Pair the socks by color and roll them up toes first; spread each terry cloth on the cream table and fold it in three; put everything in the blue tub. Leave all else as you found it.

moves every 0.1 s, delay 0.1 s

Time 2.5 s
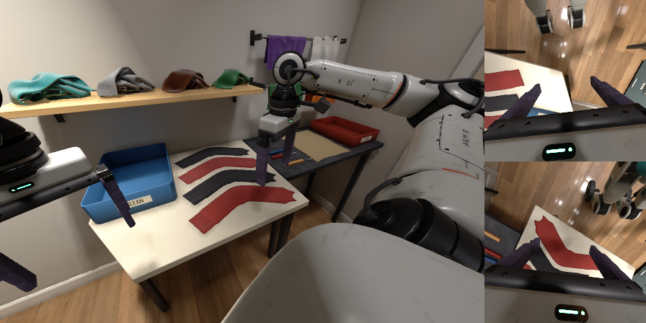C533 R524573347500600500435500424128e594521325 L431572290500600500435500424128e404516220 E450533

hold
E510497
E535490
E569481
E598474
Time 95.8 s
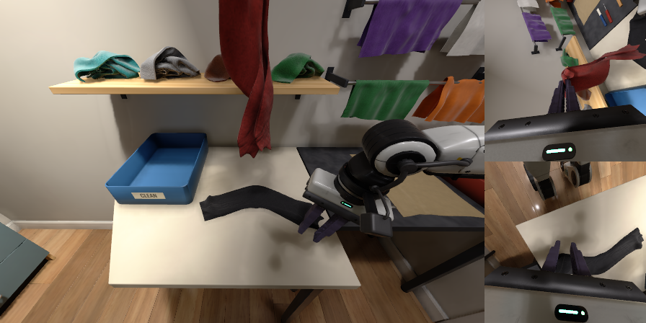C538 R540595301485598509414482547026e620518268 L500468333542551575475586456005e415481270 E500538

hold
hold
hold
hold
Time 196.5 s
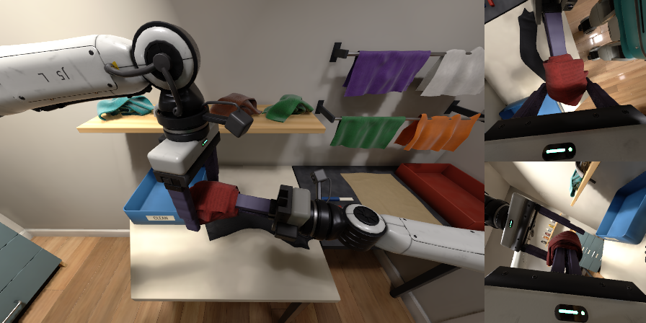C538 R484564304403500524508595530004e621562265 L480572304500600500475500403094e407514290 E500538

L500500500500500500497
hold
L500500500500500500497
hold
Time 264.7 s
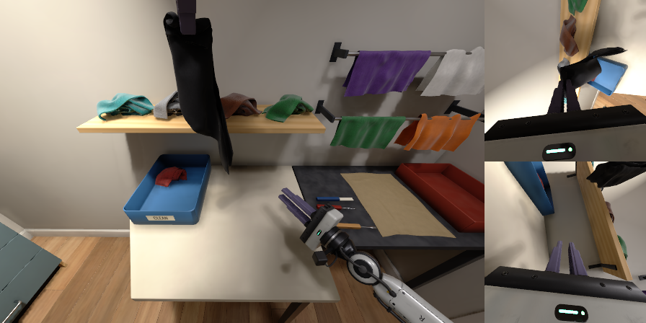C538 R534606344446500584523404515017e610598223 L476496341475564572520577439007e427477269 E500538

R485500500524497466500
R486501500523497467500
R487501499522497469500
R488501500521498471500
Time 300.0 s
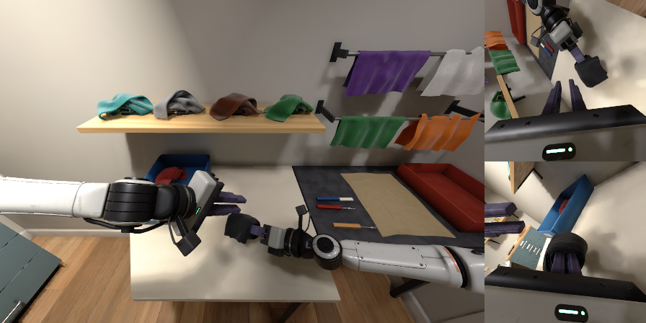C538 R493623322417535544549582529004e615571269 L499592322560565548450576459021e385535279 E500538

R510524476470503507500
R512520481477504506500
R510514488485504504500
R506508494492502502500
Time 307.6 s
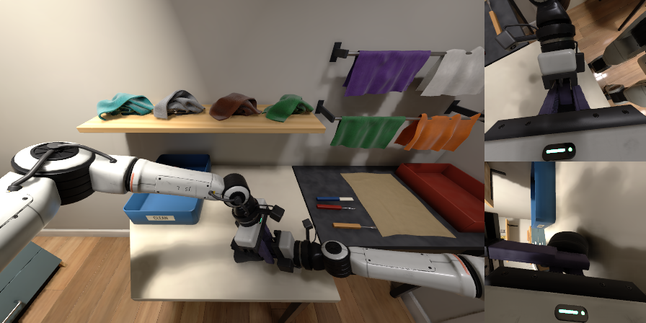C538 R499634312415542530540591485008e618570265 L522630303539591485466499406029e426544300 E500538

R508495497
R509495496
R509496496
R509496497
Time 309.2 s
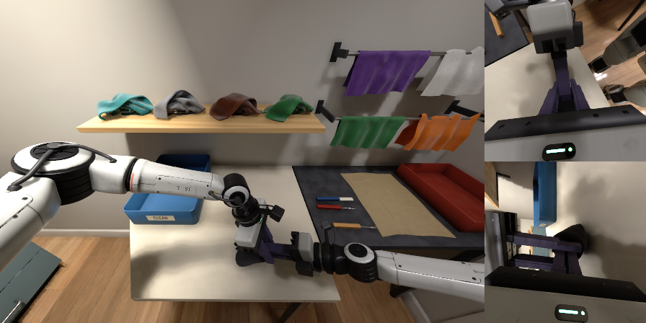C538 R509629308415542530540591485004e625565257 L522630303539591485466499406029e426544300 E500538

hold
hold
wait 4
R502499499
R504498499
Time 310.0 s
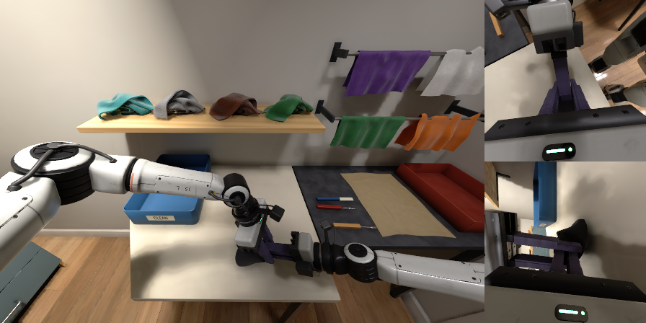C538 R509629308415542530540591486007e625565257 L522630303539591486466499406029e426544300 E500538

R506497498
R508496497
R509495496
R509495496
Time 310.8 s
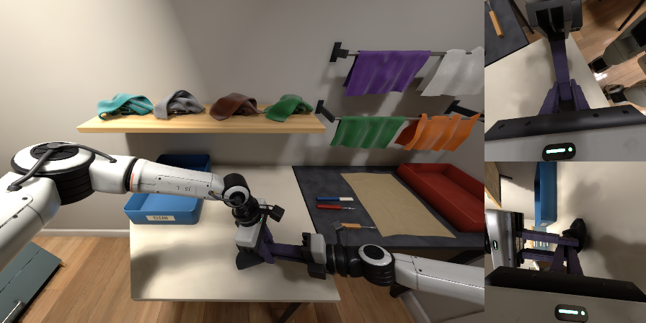C538 R515626306415543530540590486007e629561251 L522630303539591485466499406029e426544300 E500538

R507497498
R505498499
R503499499
hold
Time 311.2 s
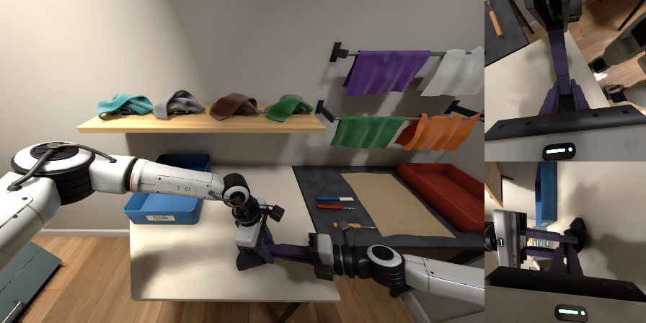C538 R518624305415543530540591486007e631559249 L522630303539591485466499406029e426544300 E500538

R500500500
hold
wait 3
R505497498 L501498499
R510495496 L502496499
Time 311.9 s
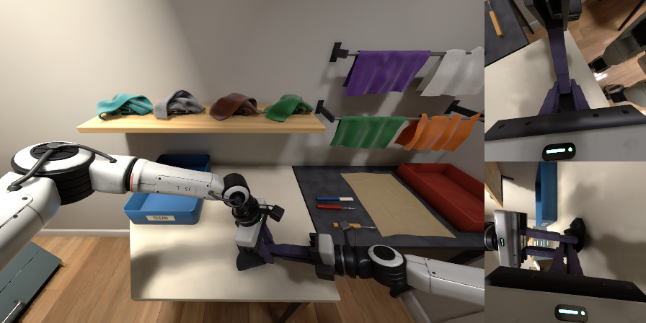C538 R519624305415542530540591486007e631559248 L522630303539591486466499406029e426544300 E500538

R514493495 L502492499
R515493495 L499487500500500499500
R514494495 L493481503
R511494495 L488478505500500500500
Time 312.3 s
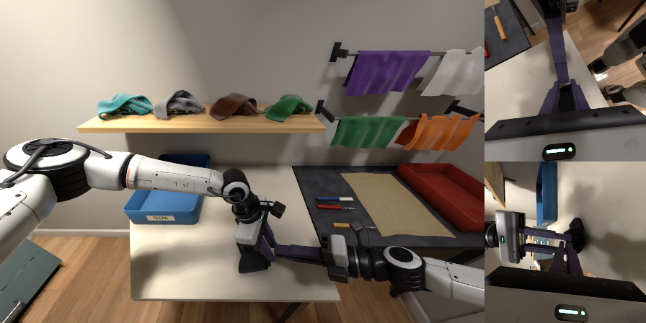C538 R525621302415543530540590485007e633555243 L522625303540591486466500406029e425542300 E500538

R509494496 L487479504
R509495497 L487483504501500502500
R508496498 L489489504502500507500
R507495498 L492495503504500512500e520477503
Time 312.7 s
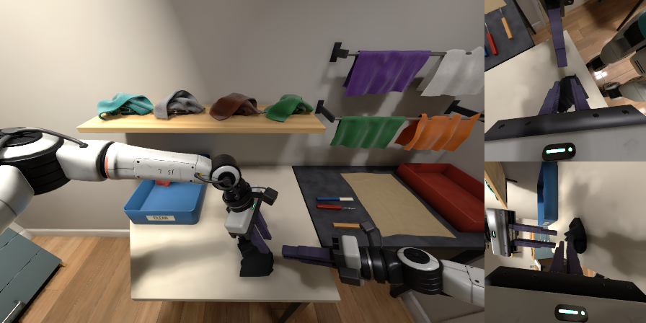C538 R529619301415543531540590485007e635552238 L517617305538592487467500406029e420537299 E500538

R507494498 L493498503505500515500
R506494498 L492498503506500516500
R505494498 L492498502506500515500
R505494498 L494499502505500515500
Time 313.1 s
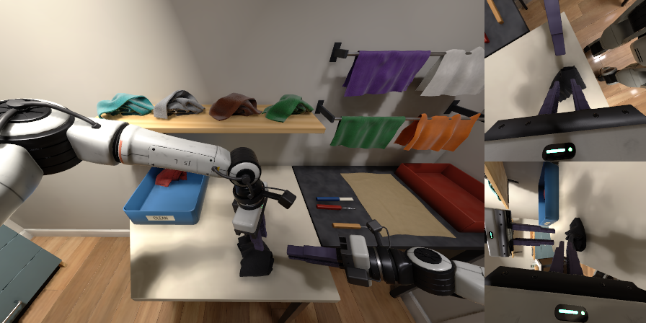C538 R532616300415543530540591486007e636549235 L513616307516598495466501406029e430527300 E500538

R503495499 L496500502504500512500
R502497500 L497500501503500508500
L498500500502500504500
hold
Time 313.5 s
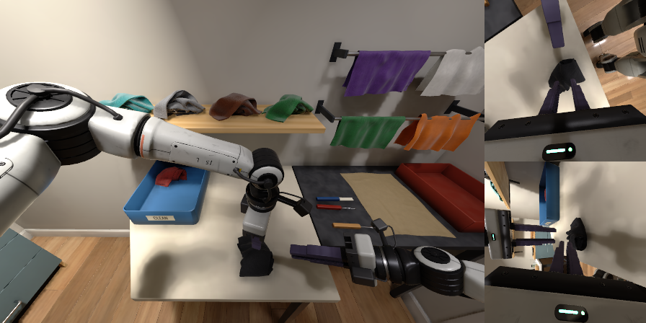C538 R533614299415543530540591485007e637547234 L511615307501600500466500406029e440522300 E500538

hold
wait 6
L499501501499503500532
L498502502499507501500
L496504503500511500500
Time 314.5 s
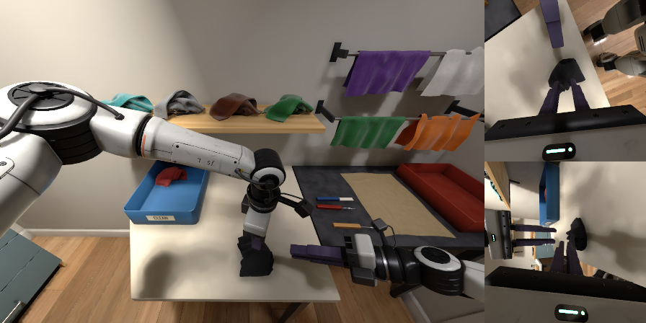C538 R533615299415542530540591486007e637547234 L511616307501600500465500406029e441522300 E500538

L495505503500514500500
L494505504500515500500
L494505504500515500500
L494506504500515500500
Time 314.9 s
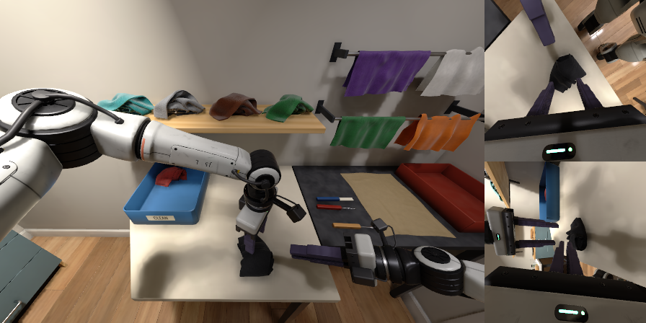C538 R533614299415542530540591486007e637547234 L509617309500600500447500415061e439524300 E500538

L495506504500515500500
L495505504500514500500
L494505504500514500500
L494505504500515500500
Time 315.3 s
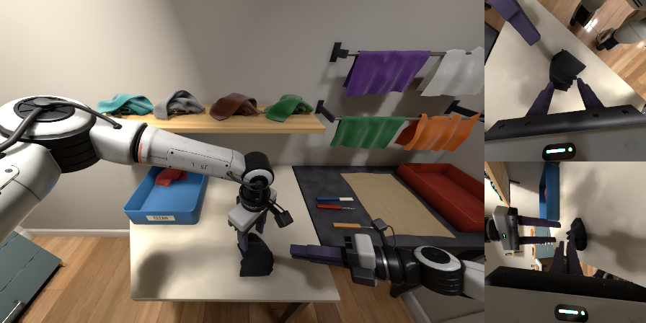C538 R533615299415542530540591486007e637547234 L507620310500600500429500430061e437527300 E500538

L494505504500515500500
L494505504500515500500
L495505504500515500500
L495505504500515500500
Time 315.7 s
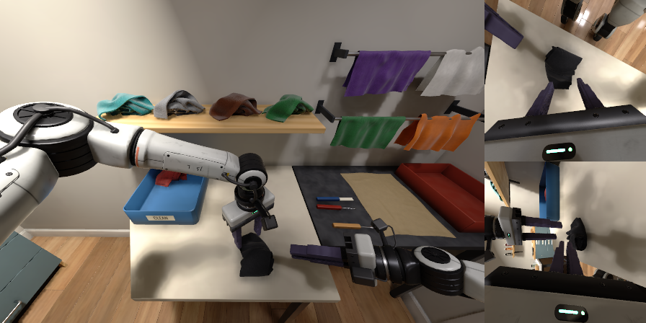C538 R533615299415542530540591486007e637547234 L504622312500600499415500448061e434529301 E500538

L495505503500514501500
L495504502500511501500
L497503502500508500500
L498502501
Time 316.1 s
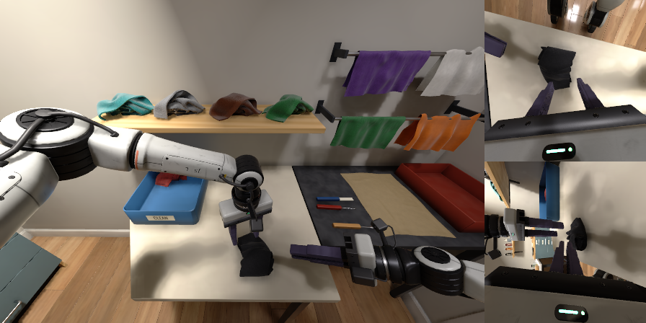C538 R533615299415542530540591486007e637547234 L502624314499600499406499467061e433531301 E500538

L499501501500501500500
L500500500
hold
hold
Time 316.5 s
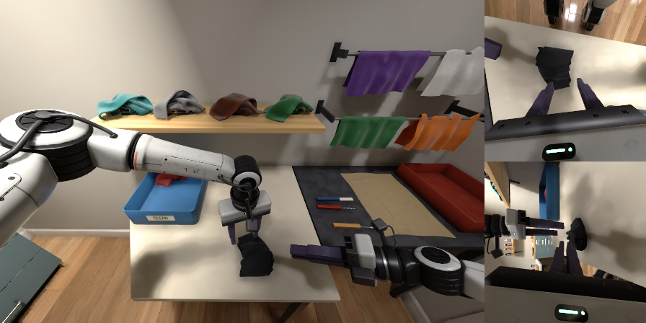C538 R533615299415542530540591486007e637547234 L501625314500600499405499470061e433531301 E500538

hold
L500504501500503499492
L500510501501506497500
L500516501502508495500e493508500
L500519501501510494492e492510500
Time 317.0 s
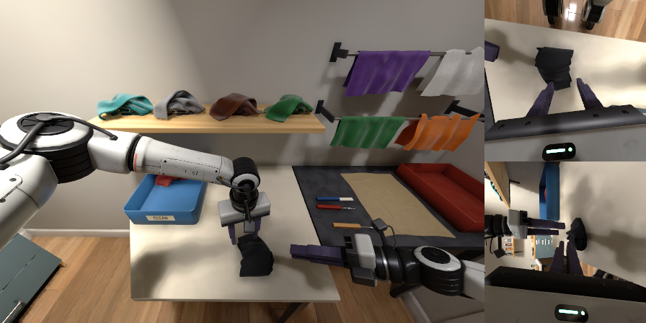C538 R533615299415542530540591486007e637547234 L501627314502600500403502474052e431532301 E500538

L500522501501509495500
R500500500 L500523501501505497492
L501519500501502499500
L500513500500501500494
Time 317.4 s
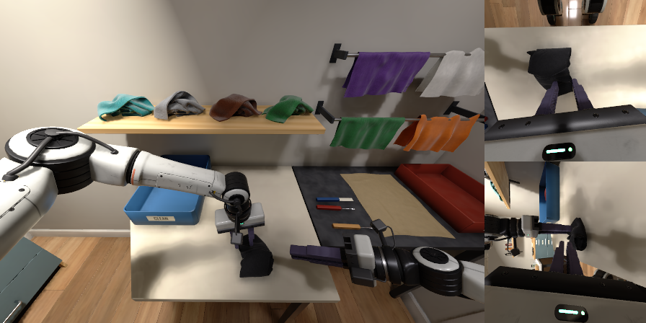C538 R533615299415543530540591486007e637548234 L502637315509600501401509486036e429538301 E500538

L500507500
L500502500
hold
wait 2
L500501500
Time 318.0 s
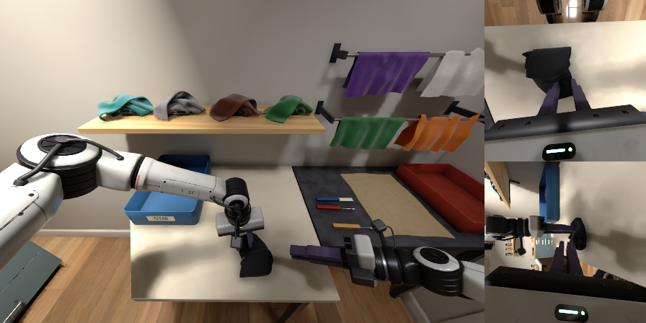C538 R533615299415542530540591486007e637548234 L502640315509600501401509487030e429541301 E500538

L500503500
L500505500
L500506500
L500506500
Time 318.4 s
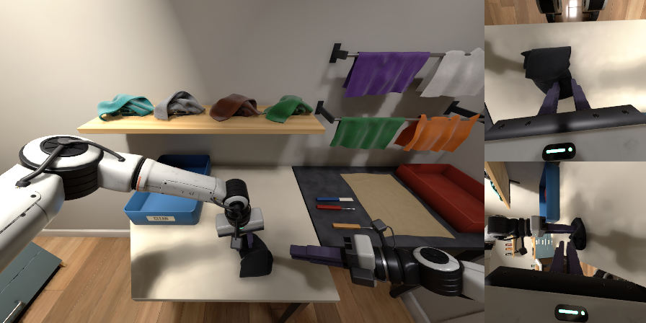C538 R533615299415542530540591486007e637548234 L502642315509600501401509487030e430541301 E500538

L500506499501500500500
L500506499
hold
L500504499
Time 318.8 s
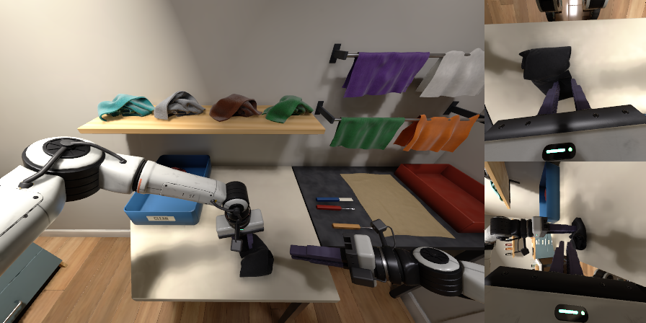C538 R533615300415542530540591486007e637548234 L502643315509600502401509487030e430542301 E500538

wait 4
L500504499499500500497
L500504499499500500508
hold
L500504499500500500508
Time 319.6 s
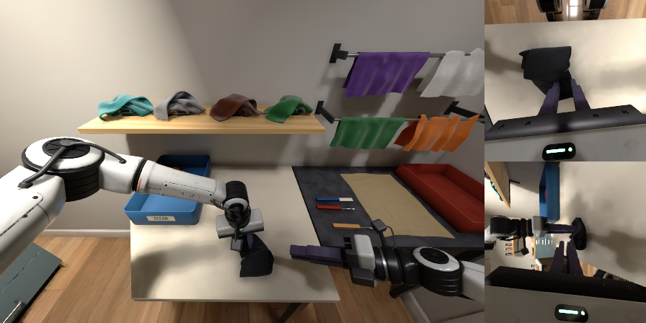C538 R533615299415542530540591486007e637548234 L502643315509600501401509487028e430542301 E500538

L499504499500500501508
hold
hold
L499504499500500500497
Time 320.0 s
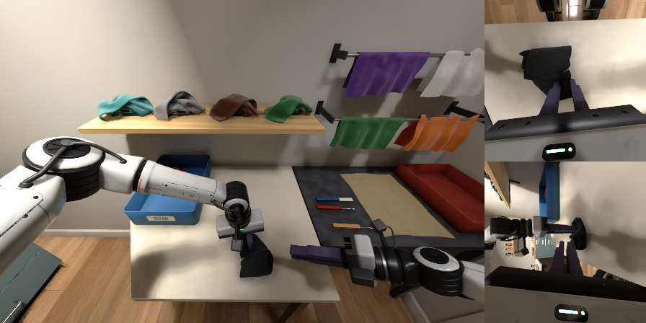C538 R533615299415542530540591486007e637548234 L502643315509600502401509487027e430542301 E500538

hold
L499503499499500500497
hold
L500504500500500501497
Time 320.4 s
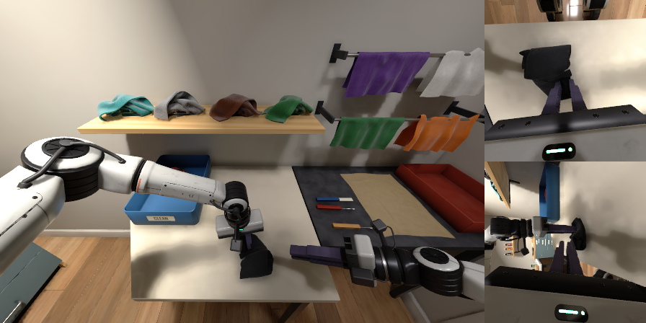C538 R533615299415542530540591486007e637548234 L502643315509600502401509487021e430542301 E500538

hold
L499504499500500500497
hold
L499504499499500500497
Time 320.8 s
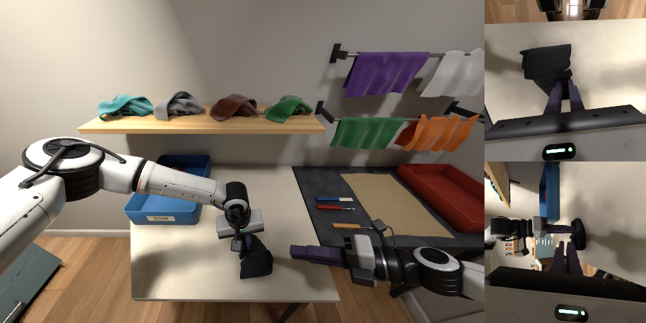C538 R533615299415542530540591486007e637548234 L502643315509600502401509487016e430542301 E500538

hold
L500504500500500501497
hold
L499504499500500500497
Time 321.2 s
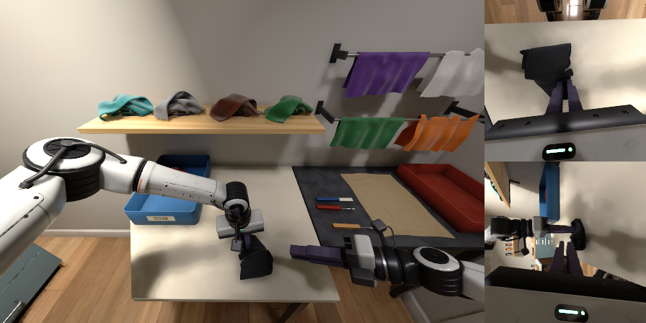C538 R533615299415542530540591486007e637548234 L502643315509600502401509487012e430542301 E500538

L499505499
L499505499499500500497
L499504499499500501500
hold
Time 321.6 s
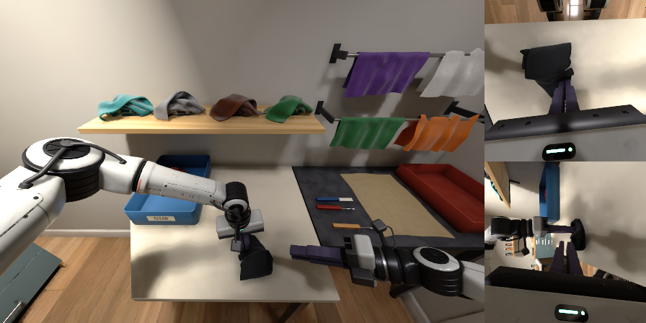C538 R533615300415542530540591486007e637548234 L502643315509600502401510487004e430542301 E500538

L499505499
hold
L499505499500500500508
hold
hold
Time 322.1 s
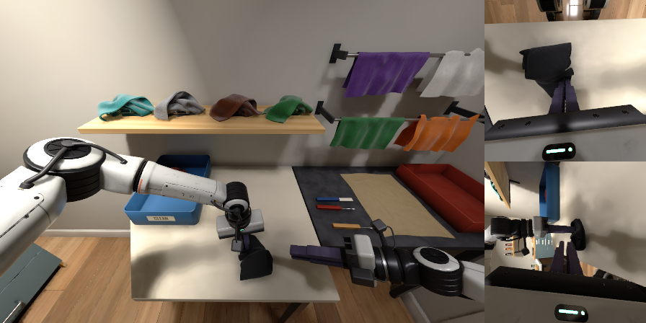C538 R533615299415542530540591486007e637548234 L502643315509600502401509487004e430542301 E500538

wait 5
L499505499499500501492
hold
hold
hold
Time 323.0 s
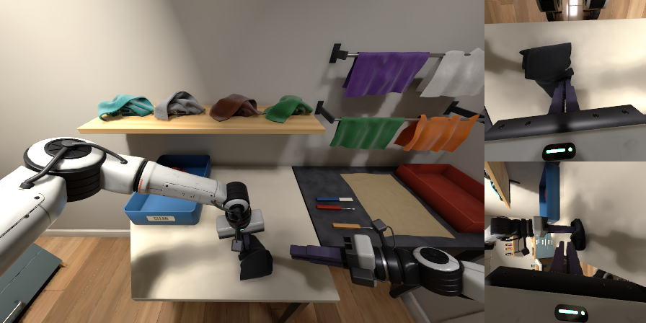C538 R533615299415542530540591486007e637548234 L502643315509600502401509487004e430542301 E500538

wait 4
L498501499500500500500
L497497499500500499500
L496490499499501498500
L496484499499501497500
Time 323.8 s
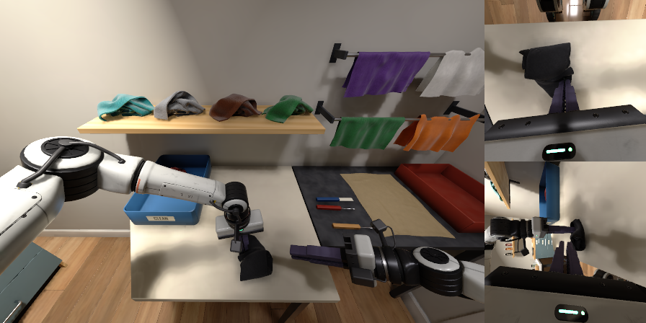C538 R533615299415542530540591486007e636548234 L501642314509600502401510487004e429542301 E500538

L496482500500500497500
L496482500500500496500
L497481500500500495500
L497482499501500495500
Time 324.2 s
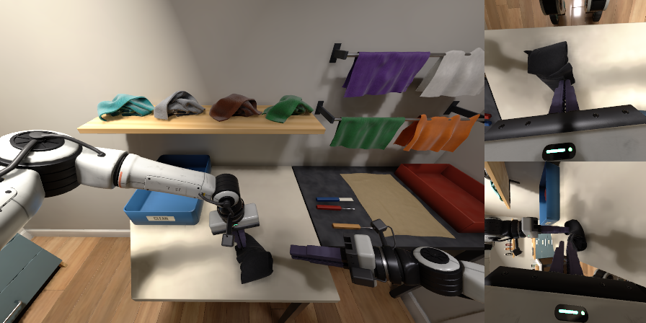C538 R533615299415542530540591486007e636547234 L500635314515599502402515487004e422538299 E500538

L497482499501500495500
L497482500501500495500
L498486500500500495500
L498491500500500496500
